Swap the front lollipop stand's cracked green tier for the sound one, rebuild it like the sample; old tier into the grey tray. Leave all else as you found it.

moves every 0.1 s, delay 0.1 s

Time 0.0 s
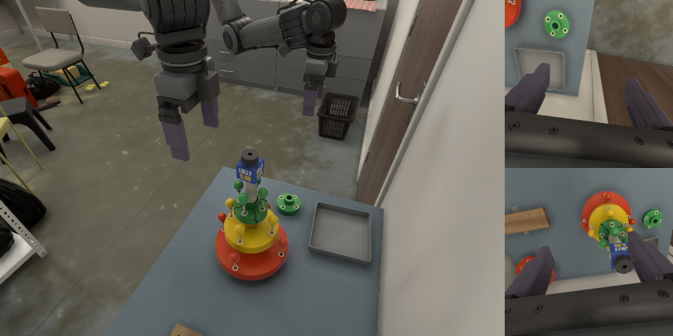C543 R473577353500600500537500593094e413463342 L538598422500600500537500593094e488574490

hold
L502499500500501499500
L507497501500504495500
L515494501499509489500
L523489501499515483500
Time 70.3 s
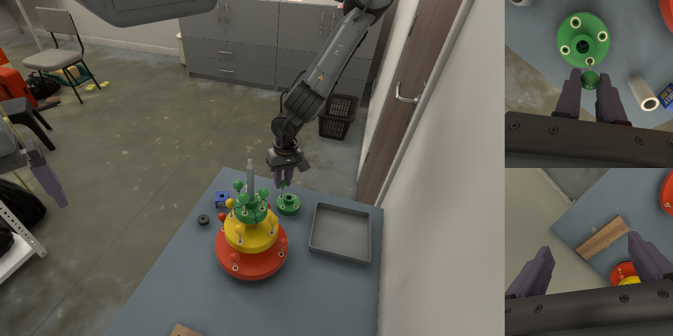C543 R421577310500600500579500561094e364463331 L520657405500600500404500472022e566540441

L499505499
L500503500
hold
hold
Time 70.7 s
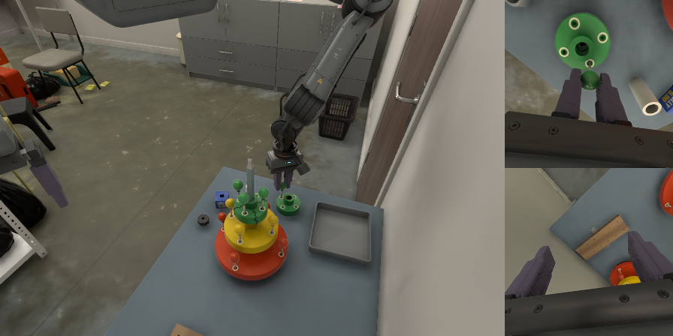C543 R421577310500600500579500561094e364463331 L520659405500600500404500472022e565541440

hold
L499500500500500499516
hold
hold
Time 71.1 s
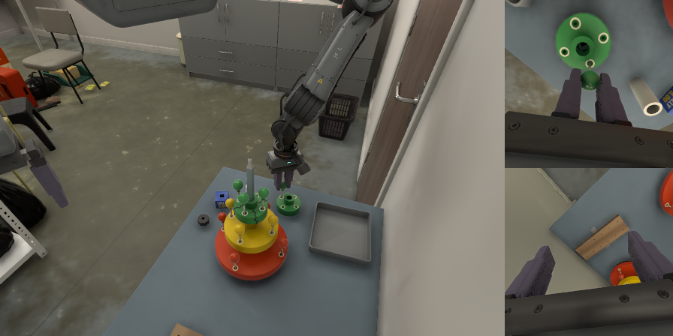C543 R421577310500600500579500561094e364463331 L520659405500600500404500472022e565541440

hold
hold
hold
L500499500
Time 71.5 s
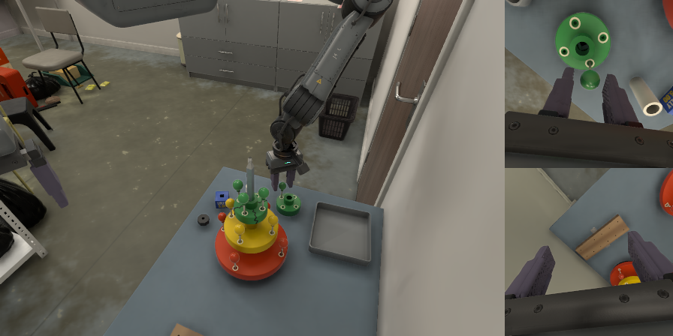C543 R421577310500600500579500561094e364463331 L520659405501600500404500472038e565541440

L501489500
L500478499
L498468496500498500500e507482499
L495462493500496501500e506479496
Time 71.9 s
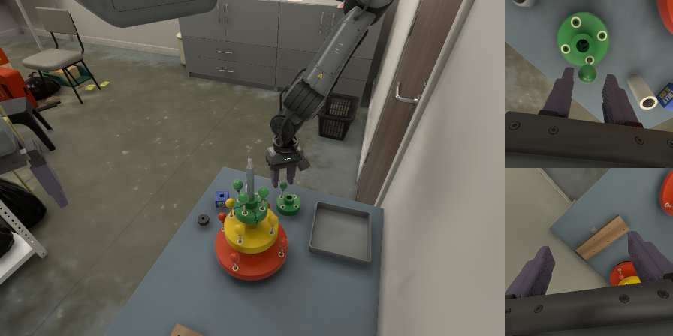C543 R421577310500600500579500561094e364463331 L520654405501600500404500472038e566539441

L490462486500492500500e501483489
L485464479501487500500e495488481
L480464474501484500500e493487476
L480463473500483500500e490486474
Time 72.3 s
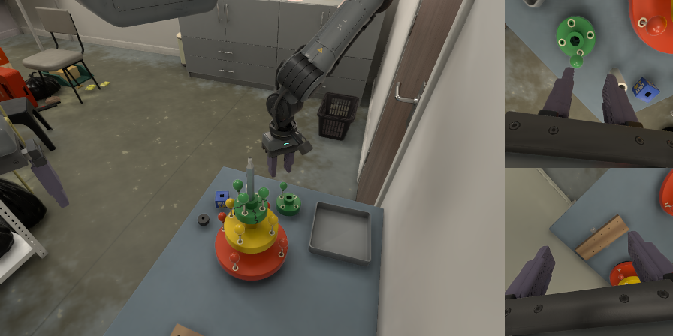C543 R421577310500600500579500561094e364463331 L514636397500600500410500457038e566529434

L480462473500483500500e489483473
L480462473500483500500e486475469
L479464471500483500500e481469465
L477468469500483500500e479467466
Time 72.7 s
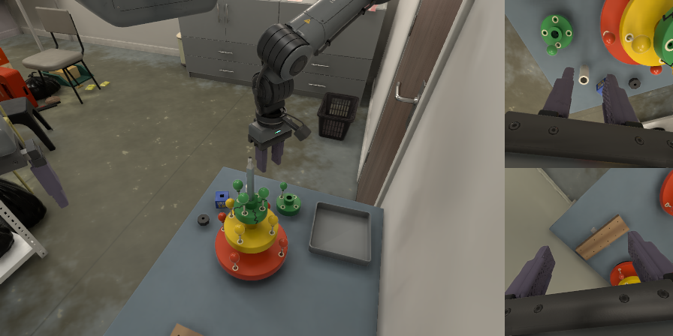C543 R421577310500600500579500561094e364463331 L506619385500600500424500435038e560519420

L476474467501483500500e475471467
L475479466501483500500e471478468
L475486468500485500500e473489475
L478492471499487500500e476496480
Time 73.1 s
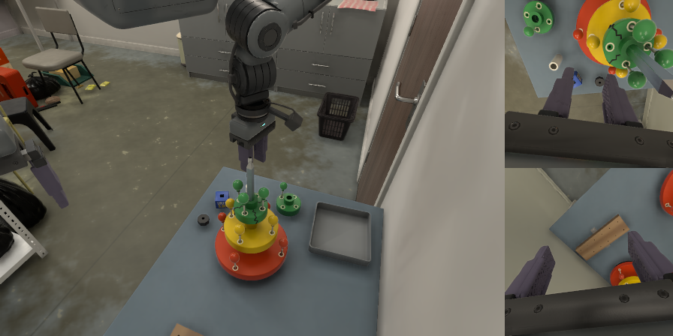C543 R421577310500600500579500561094e364463332 L496609373500600500441501420038e551510409

L484497477500490500500e480501484
L489500485500494500500
L494500493500497500500
hold
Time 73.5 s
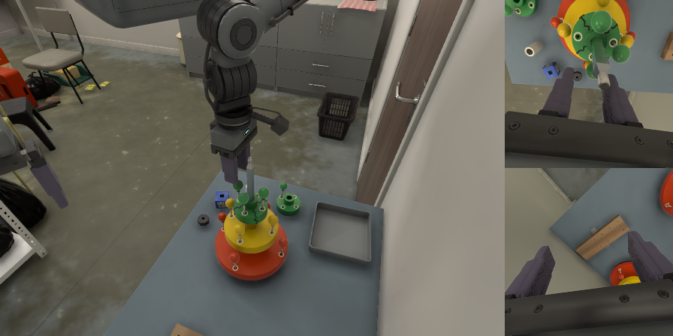C543 R421577310500600500579500561094e364463331 L489607362500600500454500411038e542510402

L500500500
hold
L500501500
L501509500
L501518500
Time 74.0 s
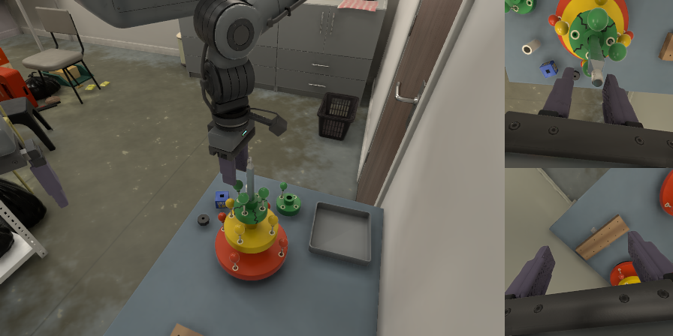C543 R421577310500600500579500561094e364463332 L488607362500600500454501411038e542510402

L500519500
L500515500499499500500
L500509500
L500503500500500500500
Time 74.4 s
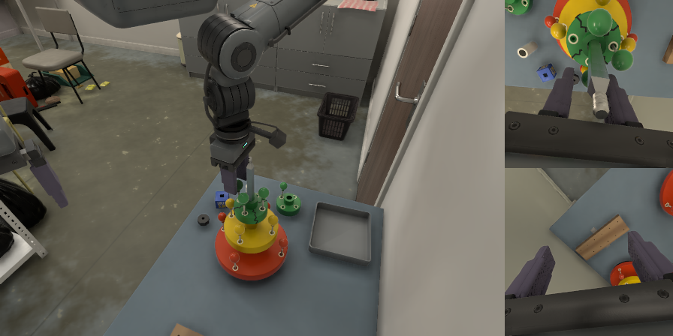C543 R421577310500600500579500561094e364463332 L488614362500600500455500411038e541515402

L500500500
hold
L500500500500500500479
L500500500
hold
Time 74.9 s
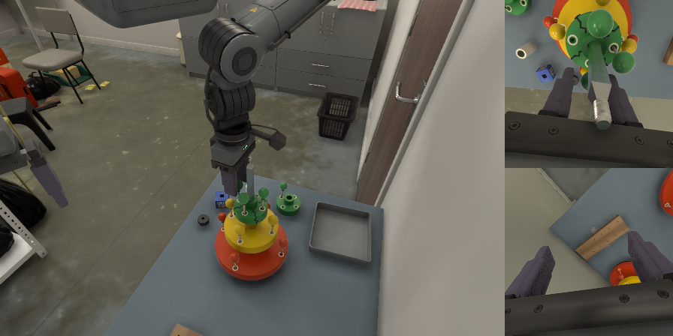C543 R421577310500600500579500561094e364463332 L488615362500600500455500411038e541515402

hold
hold
hold
L500498500
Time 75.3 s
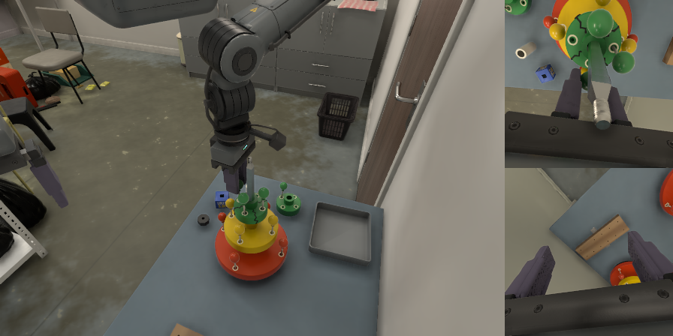C543 R421577310500600500579500561094e364463332 L488615362500600500455500411022e541515402

L500489500500500500494
L500478500
L501472502500499500500e505478503
L502472506500498500500e504471503
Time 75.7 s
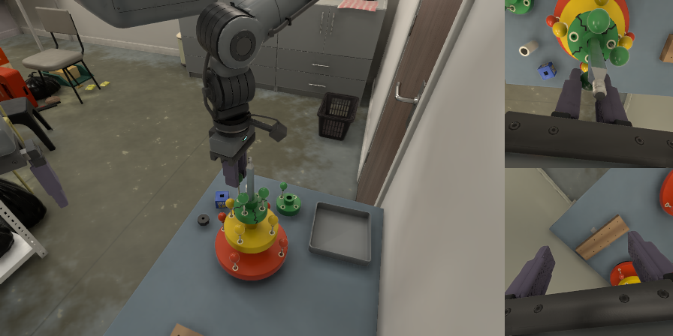C543 R421577310500600500579500561094e364463332 L488609362500600500455500411022e542512402

L504483514500496500500e508479506
L507497521501493500500e514496510
L513512526501490500500e519508513
L519523528500487500500e521514517
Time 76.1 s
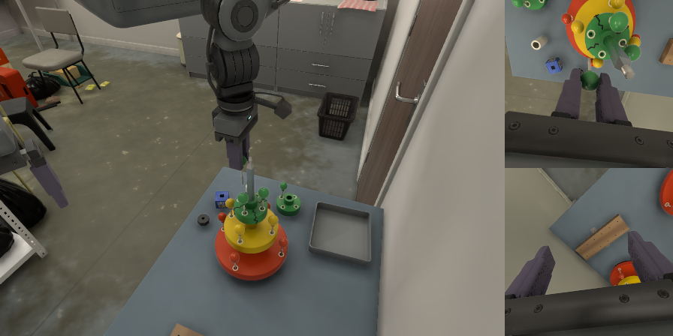C543 R421577310500600500579500561094e364463331 L491604369500600500463500407022e546504405

L525530525500485500500
L528536521500485500500
L530538517500486500500e522528526
L530539516500486500500
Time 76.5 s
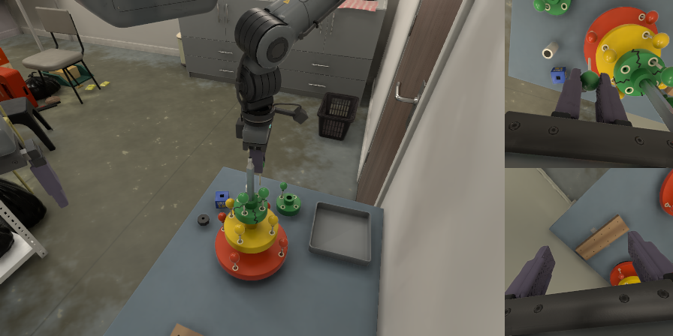C543 R421577310500600500579500561094e364463331 L504620380500600500487500401022e557516416

L530539515500486500500
L530539515500486500500
L530539515500486500500
L530539515499486500500
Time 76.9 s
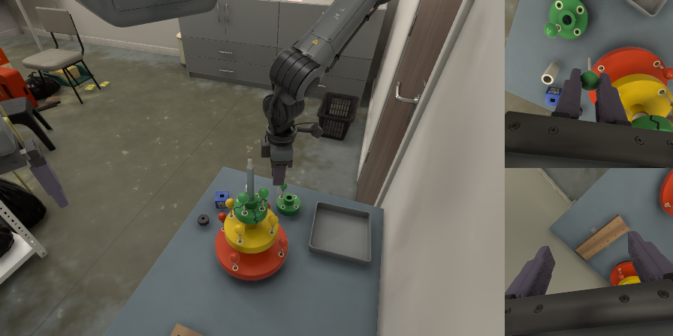C543 R421577310500600500579500561094e364463331 L517637387500600501508501400022e563527427

L528536514499487500500
L524531512500489500500
L518523508500491499500e502509510
L512516505500494499500
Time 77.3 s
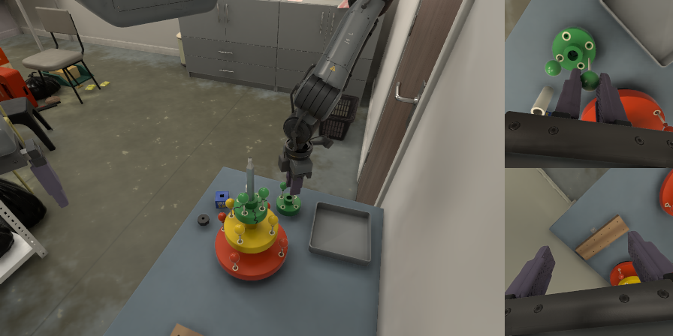C543 R421577310500600500579500561094e364463331 L527650392500600500524500403022e565533434

L507508502
hold
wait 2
L500501500
L499503500
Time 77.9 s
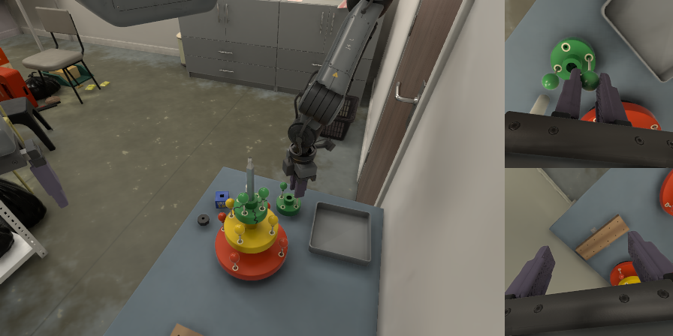C543 R421577310500600500579500561094e364463331 L529653393500600500528500404022e565535436

L499505501
L499505500
L500505500
L500505500
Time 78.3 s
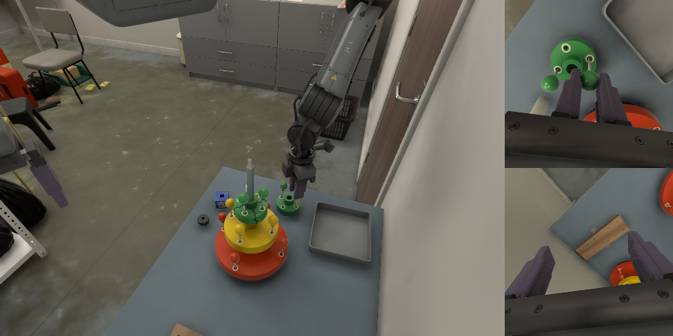C543 R421577310500600500579500561094e364463331 L529655393500600500528500404022e565536435

L500506500
L500506500
L500506500
L500505500
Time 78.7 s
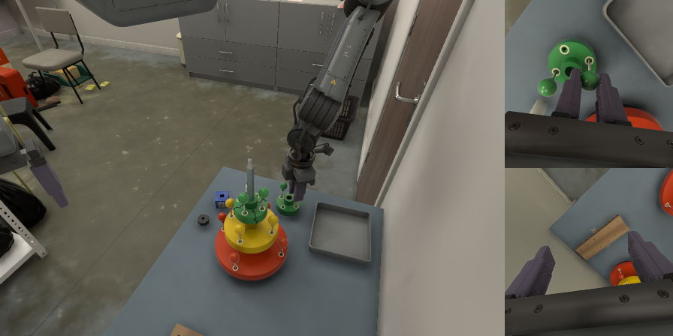C543 R421577310500600500579500561094e364463331 L529658393500600500528500404022e564538435

L500504500
hold
hold
hold
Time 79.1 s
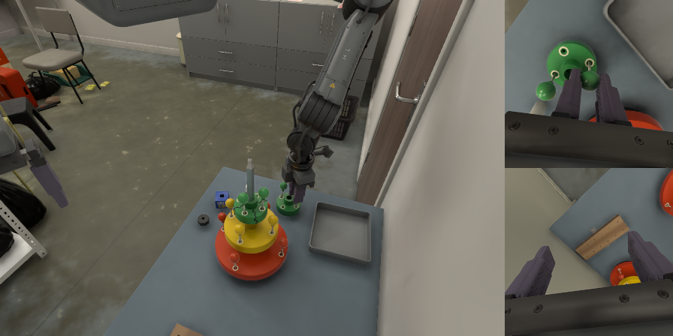C543 R421577310500600500579500561094e364463331 L529659393500600500528500404022e563539435

L500500500500500500516
hold
hold
hold
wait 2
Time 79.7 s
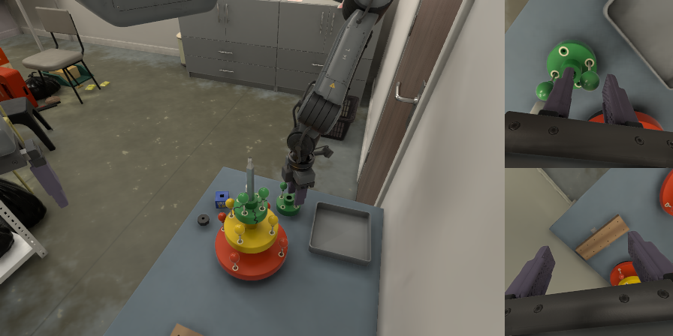C543 R421577310500600500579500561094e364463331 L529659393500600500528500404038e563539435

L500493500
L500481500
L500471496500498500500
L498465491500497500500e507479498
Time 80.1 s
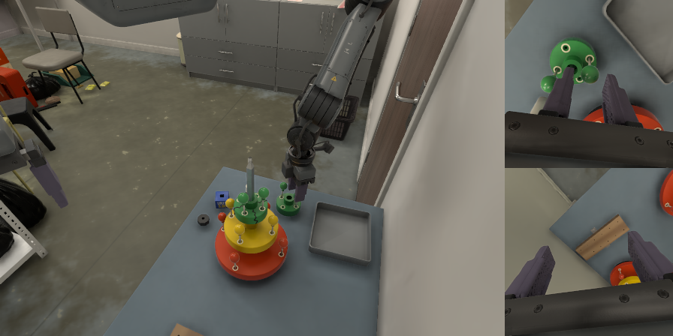C543 R421577310500600500579500561094e364463331 L529654393500600500528500404038e565536436

L495464481500494500500e502480490
L492468469500490500500e495485482
L490470461500488501500
L490470458500487500500
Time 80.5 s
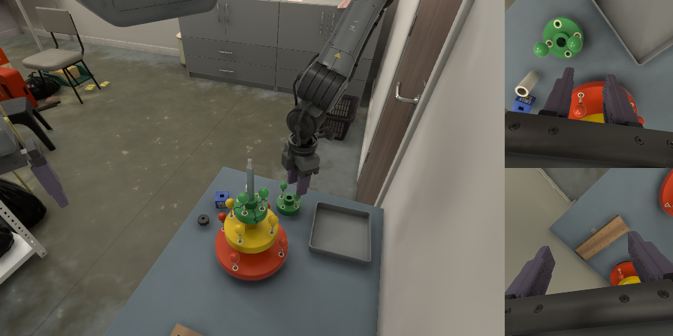C543 R421577310500600500579500561094e364463331 L526639383500600500539500408038e565529432

L491470458500487500500
L490470459500487500500
L490469459500487500500
L489469458500487500500
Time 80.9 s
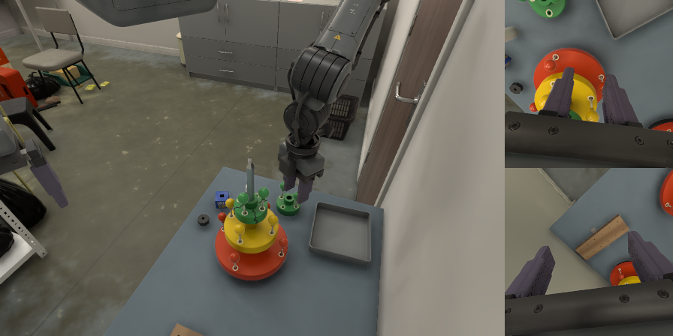C543 R421577310500600500579500561094e365463331 L522625364500600500557500418038e559524421

L486470460500486500500
L481471464500485500500e475480472
L473474473500484500500e473473471
L464479485500483500500e474472475
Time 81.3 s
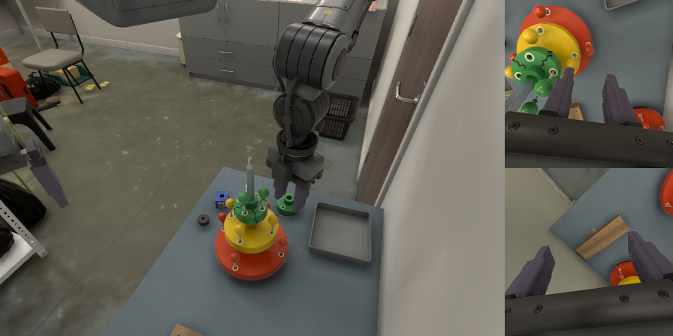C543 R421577310500600500579500561094e364463331 L515612347500600500574500432038e549518409

L458486498500484500500e479480484
L459493509500487500500e485489489
L466498513500490500500e489492492
L476500511500493500500e492495496
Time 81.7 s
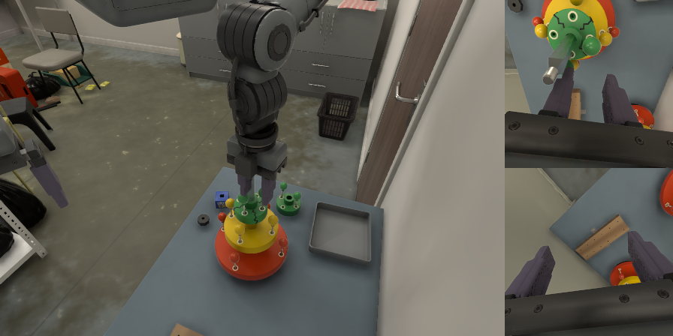C543 R421577310500600500579500561094e364463331 L496607348500600500587500451038e539508400

L485500506500496500500
hold
L499500501
hold
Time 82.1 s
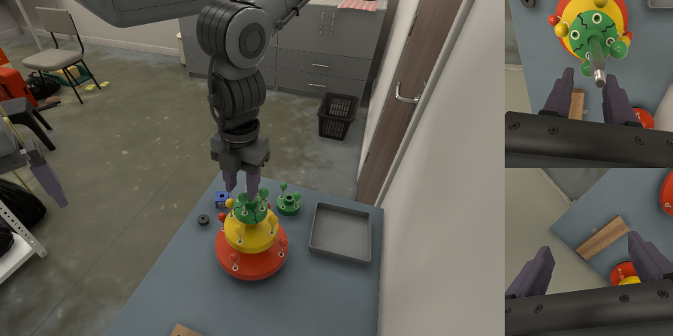C543 R421577310500600500579500561094e364463331 L492607350500600500589500455038e537508399

hold
L500510500
L500520499
L500520500
L500514500
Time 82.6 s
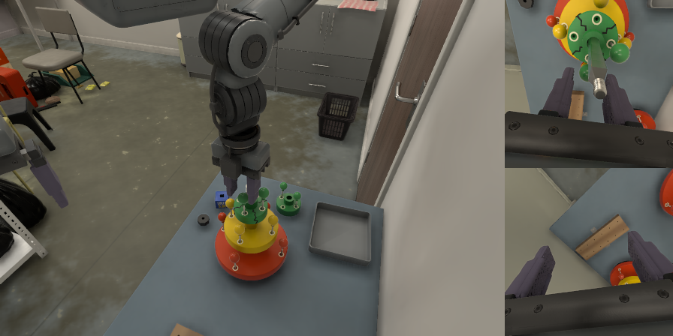C543 R421577310500600500579500561094e364463331 L492611350500600500589500455038e537511399

L501507500
hold
hold
L500500500
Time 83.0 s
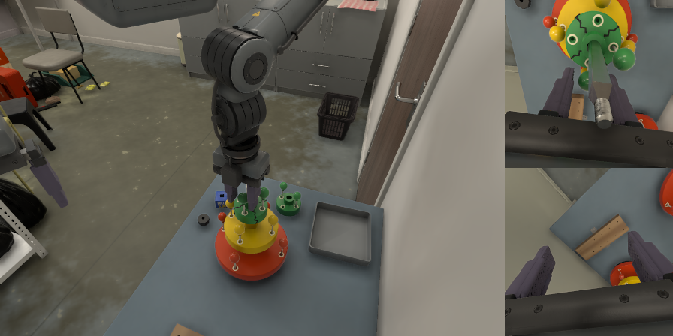C543 R421577310500600500579500561094e364463331 L492615350500600500589500455038e536513399

L500500500500500500479
hold
hold
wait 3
L500498500
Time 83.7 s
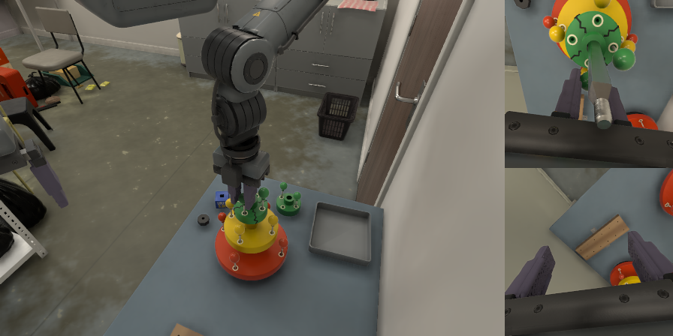C543 R421577310500600500579500561094e364463331 L492615350500600500589500455022e536513399

L500487500500500500494
L499476500
L496471503
L492473507500501500500e502476501
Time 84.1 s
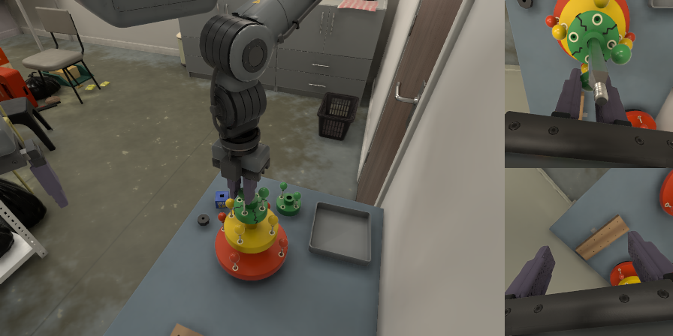C543 R421577310500600500579500561094e364463331 L492610350500600500589500455022e537510399

L485485516500503500500e497477499
L483498526501504500500e499490500
L493508534501505500500e510500506
L510513538500505500500e524505515
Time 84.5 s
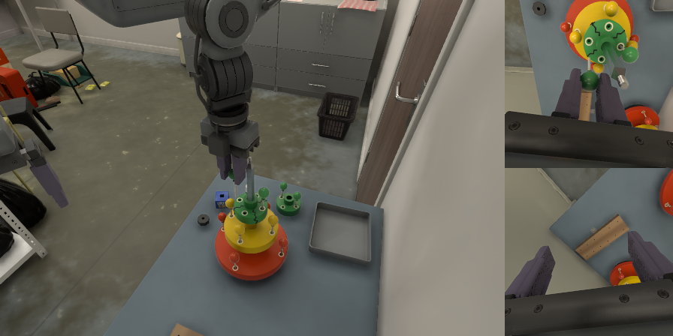C543 R421577310500600500579500561094e364463331 L487603357500600500587499451022e538502399

L525517537500505501500e533511523
L534521534501505501500e535514527
L535527529501505500500
L532533526500506500500
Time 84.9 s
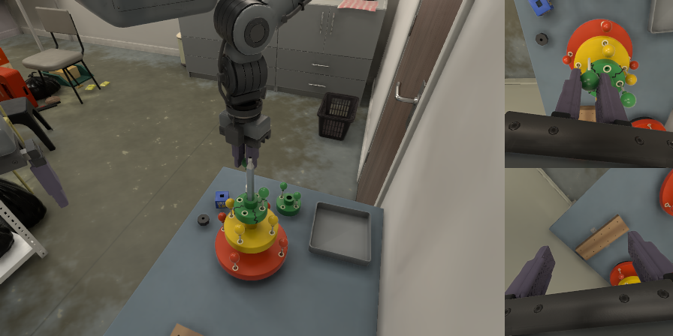C543 R421577310500600500579500561094e364463331 L498611374500600500583500444022e553508411

L528539523500506500500
L526542520500505500500
L523545517499504500500e509521514
L520546516499505500500e506524513
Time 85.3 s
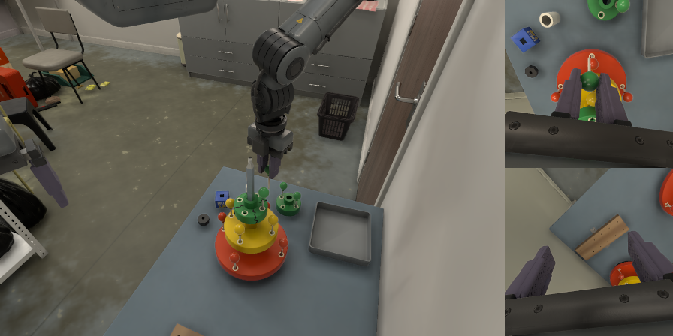C543 R421577310500600500579500561094e364463331 L509627383500600501578501438022e559516418

L519545515500505499500e506532517
L517543514500504500500e506537522
L513534511500503500500e504528518
L510523508499502500500e501516510
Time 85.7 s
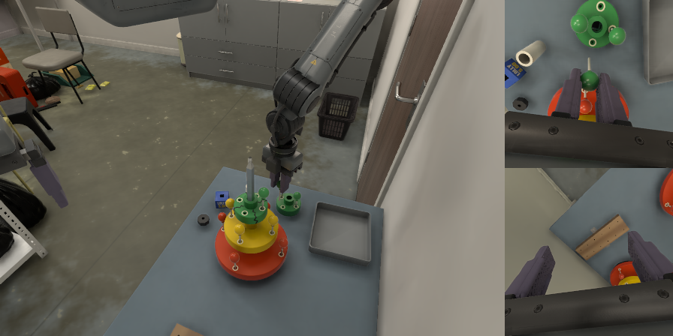C543 R421577310500600500579500561094e364463331 L518649391500600501573501432022e561532427

L505511503
L502503501
hold
hold
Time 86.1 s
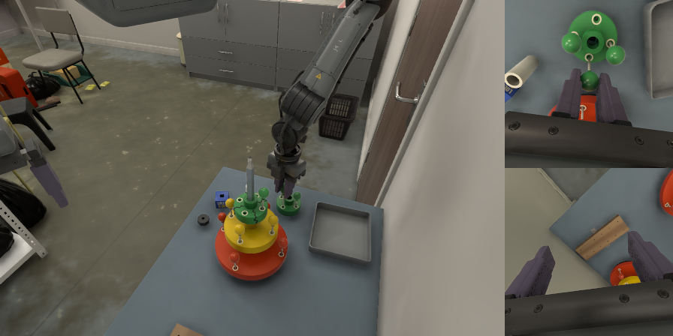C543 R421577310500600500579500561094e364463331 L520653392500600500572500431022e562533428

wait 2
L500501499
L500504499
L500505499e498507501
L500505500e498508502
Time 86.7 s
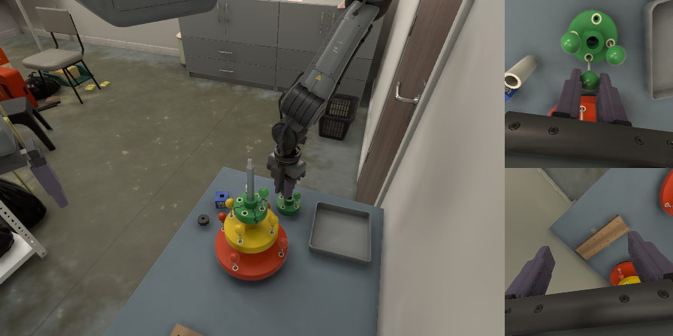C543 R421577310500600500579500561094e364463331 L519654392500600500572500431022e561534428

L500506500e498507502
L500506500e498507502
L500505500e499508503
L500505500e499507503
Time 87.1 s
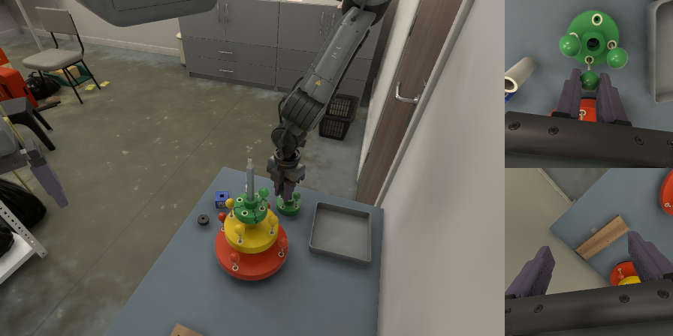C543 R421577310500600500579500561094e364463331 L519657392500600500572500431022e561537429

L500506500
L500506500
L500504500
hold
